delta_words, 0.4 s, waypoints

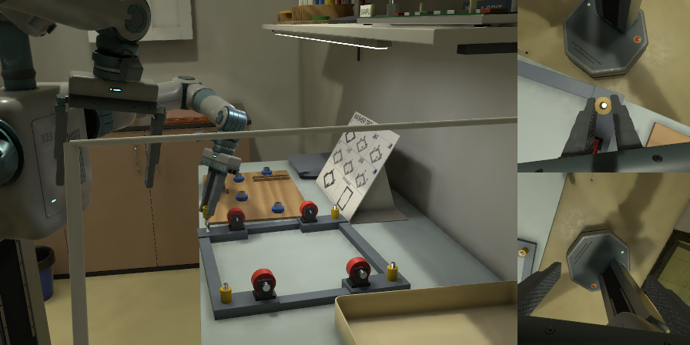R -257 239 779, -20 98 3, -91 -18 -36, 128. L -159 504 1313, -30 93 -23, -61 0 79, 22. Base. Camera 594, -1 29 96, 100 3 0

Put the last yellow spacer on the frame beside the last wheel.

R right 1 L down 24 tipaway 0 close 22 B500500500
